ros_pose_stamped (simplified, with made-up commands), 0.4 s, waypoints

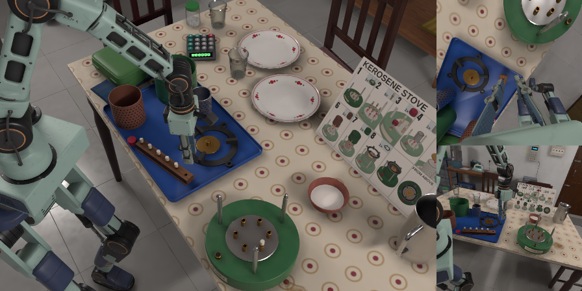R 396 221 949, 4 0 -100, 22 -98 1, 28. Base. Camera 803 -515 1958, -26 60 -76, 93 38 -2
pose: {position: {x: 0.3964, y: 0.2215, z: 0.9492}, orientation: {x: 0.994, y: 0.109, z: 0.019, w: 0.001}}
gripper: {position: 0.0280}
base: {forward: 0.0000, left: 0.0000, turn_left: 0.000}

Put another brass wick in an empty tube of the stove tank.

pose: {position: {x: 0.3192, y: 0.2648, z: 0.8578}, orientation: {x: 0.988, y: 0.152, z: 0.004, w: -0.003}}
base: {forward: -0.0001, left: 0.0002, turn_left: 0.000}
